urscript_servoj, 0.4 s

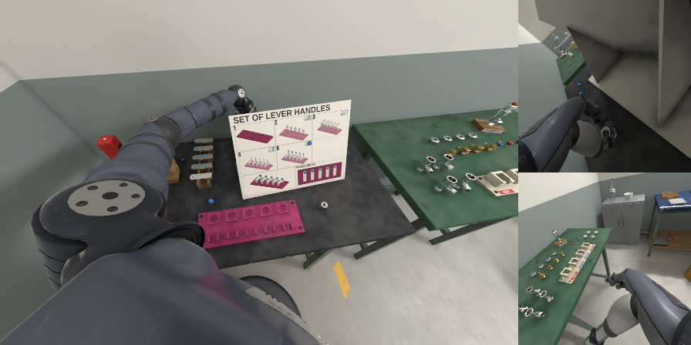R joints 52 62 -13 56 72 -71 37, 617 -613 1127, 38 56 -73, 70 -69 -17, 96, tips 15 -12 123, 21 106 124, 4 106 125, -13 107 122, -28 104 102. L joints 59 52 -57 61 103 -68 -64, 610 371 932, 0 0 -100, -49 87 0, 14, tips 15 -31 124, 24 -57 125, 6 -63 125, -10 -40 59, -21 -39 54. Torso joints 754. Base. Head 35 52. Camera 112 43 1458, 50 35 -79, 57 -82 0
servoj([0.9058, 1.0878, -0.2187, 0.9801, 1.2491, -1.2385, 0.6375]) # right
rq_move(0) # right
set_thumb([0.015, -0.012, 0.123]) # right
set_index([0.021, 0.106, 0.124]) # right
set_middle([0.004, 0.106, 0.125]) # right
set_ring([-0.013, 0.107, 0.122]) # right
set_little([-0.028, 0.104, 0.102]) # right
servoj([1.0258, 0.9008, -1.0015, 1.0606, 1.7982, -1.1878, -1.1171]) # left
rq_move(219) # left
set_thumb([0.015, -0.031, 0.124]) # left
set_index([0.024, -0.057, 0.125]) # left
set_middle([0.006, -0.063, 0.125]) # left
set_ring([-0.010, -0.040, 0.059]) # left
set_little([-0.021, -0.039, 0.054]) # left
set_torso([0.754])
set_base([0.000, 0.000, 0.0000])
set_head([0.6106, 0.9097])

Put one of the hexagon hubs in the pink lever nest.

servoj([0.9067, 1.0880, -0.2188, 0.9794, 1.2492, -1.2392, 0.6371]) # right
servoj([1.1411, 0.9730, -0.9789, 1.2012, 1.7896, -1.3081, -0.9698]) # left
rq_move(255) # left
set_thumb([0.017, -0.047, 0.119]) # left
set_index([0.022, -0.049, 0.122]) # left
set_middle([0.006, -0.054, 0.121]) # left
set_ring([-0.011, -0.042, 0.056]) # left
set_little([-0.021, -0.041, 0.052]) # left
set_base([0.000, 0.000, 0.0001])
